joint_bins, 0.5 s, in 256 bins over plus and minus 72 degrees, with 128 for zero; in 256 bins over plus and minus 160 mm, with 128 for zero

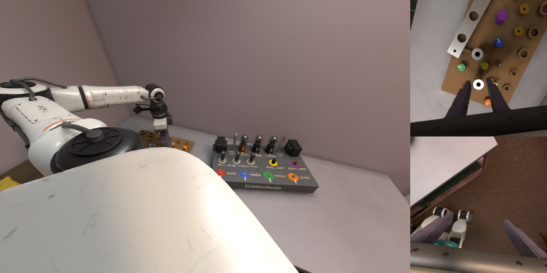R joints 110 63 -77 123 -64 110 -114, 330 -260 1093, 0 0 -100, 0 -100 0, 128. L joints 84 124 -96 111 -91 78 -30, 177 593 876, 0 0 -100, 30 95 0, 39. Torso joints 357. Base. Head 62 40. Camera 110 75 1336, 36 68 -64, 88 -47 0

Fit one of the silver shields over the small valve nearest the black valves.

127 128 128 129 127 127 128 255 132 127 117 126 123 122 128 77 131 128 128 128 128 128
